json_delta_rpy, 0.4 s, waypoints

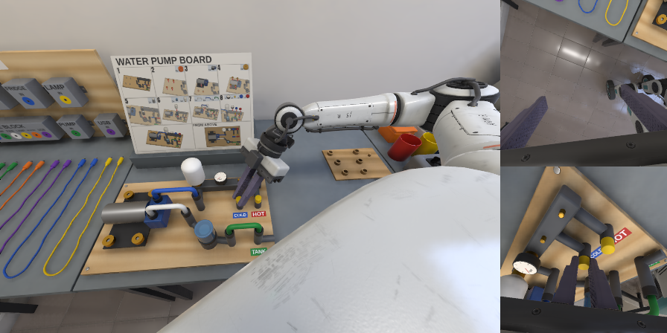R 372 -169 62, 0 54 -84, -100 0 0, 18. L 330 431 270, 0 0 -100, 0 -100 0, 128. Base. Head -34 49. Camera 135 -43 510, 54 -37 -76, -56 -83 0

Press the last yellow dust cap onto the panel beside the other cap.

{"right": {"position": {"x": 0.3, "y": -1.2, "z": 1.1}, "rotation": {"roll": -0.4, "pitch": 0.2, "yaw": 0.0}, "grip": 0.26}, "left": {"position": {"x": -0.2, "y": -0.1, "z": -0.4}}, "base": {"forward": 0.0, "left": -0.2, "turn_left": 0.0}}
